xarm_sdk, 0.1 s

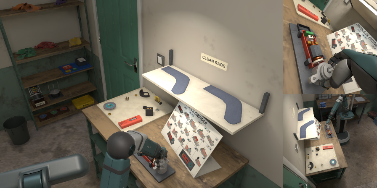R 279 -445 79, -6 -5 -100, 51 -86 1, 57, tips 15 11 124, 21 82 125, 4 82 125. Base. Camera -437 169 1139, 70 -48 -54, -58 -82 -2
arm.set_servo_cartesian([279.1, -444.9, 78.8, 179.4, 4.4, 30.6])
arm.set_gripper_position(501)
arm.move_thumb(15.3, 10.6, 124.4)
arm.move_index(21.2, 82.3, 125.5)
arm.move_middle(4.0, 82.1, 125.3)
base.move(0.0, 0.0, 0.0)

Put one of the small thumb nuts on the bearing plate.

arm.set_servo_cartesian([279.1, -445.0, 80.7, 179.4, 4.3, 30.6])
arm.set_gripper_position(494)
arm.move_thumb(15.4, 11.6, 124.4)
arm.move_index(21.2, 82.8, 125.5)
arm.move_middle(4.0, 82.4, 125.2)
base.move(-0.2, 0.0, 0.0)
